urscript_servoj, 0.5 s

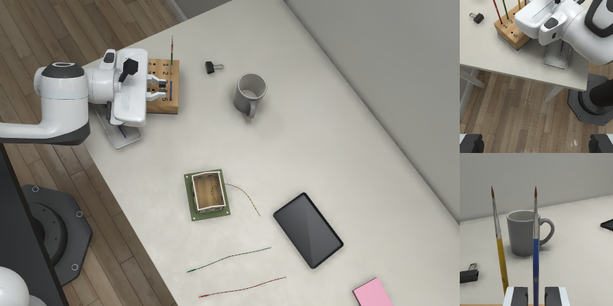R joints -72 -66 115 117 -59 41 -36, 582 -16 112, 89 -46 0, -46 -89 0, 12. L joints -4 -28 -6 148 46 63 75, 468 321 295, 18 -65 -74, -96 -29 2, 80. Camera 375 -471 1026, 28 23 -93, 87 -47 15
servoj([-1.2596, -1.1495, 2.0096, 2.0397, -1.0297, 0.7217, -0.6279]) # right
rq_move(215) # right
servoj([-0.0678, -0.4827, -0.0985, 2.5896, 0.7964, 1.0927, 1.3131]) # left
rq_move(0) # left

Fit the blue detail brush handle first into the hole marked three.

servoj([-1.2993, -1.1706, 1.9976, 2.0203, -1.0480, 0.6850, -0.6166]) # right
